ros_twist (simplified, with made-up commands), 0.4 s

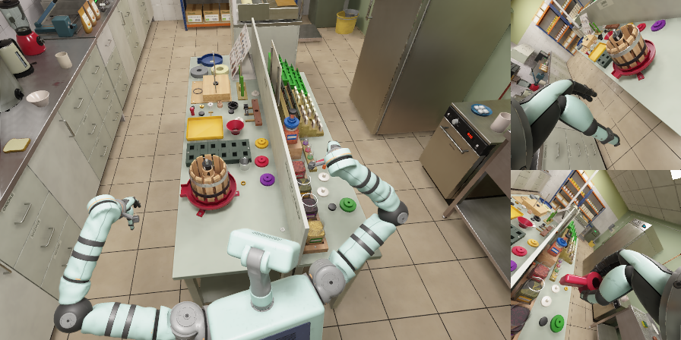R 431 -361 482, 30 -17 -94, 81 -47 34, 31, tips 13 16 104, 17 59 105, 3 60 105. L 495 339 341, 0 -1 -100, -97 26 0, 78, tips 13 6 104, 18 -85 105, 3 -84 105. Base. Camera -187 113 1221, 64 -21 -74, -30 -95 0

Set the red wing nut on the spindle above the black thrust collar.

right_twist: {linear: {x: 0.000, y: 0.003, z: 0.001}, angular: {x: 0.00, y: 0.00, z: 0.00}}
right_gripper: {position: 0.016}
right_thumb: {thumb_x: 0.000, thumb_y: 0.000, thumb_z: 0.000}
right_index: {index_x: 0.000, index_y: 0.000, index_z: 0.000}
right_middle: {middle_x: 0.000, middle_y: 0.000, middle_z: 0.000}
left_twist: {linear: {x: 0.000, y: 0.003, z: -0.001}, angular: {x: 0.00, y: 0.00, z: 0.00}}
left_gripper: {position: 0.078}
left_thumb: {thumb_x: 0.000, thumb_y: 0.000, thumb_z: 0.000}
left_index: {index_x: 0.000, index_y: 0.000, index_z: 0.000}
left_middle: {middle_x: 0.000, middle_y: 0.000, middle_z: 0.000}
cmd_vel: {linear: {x: 0.086, y: 0.287}, angular: {z: -0.001}}
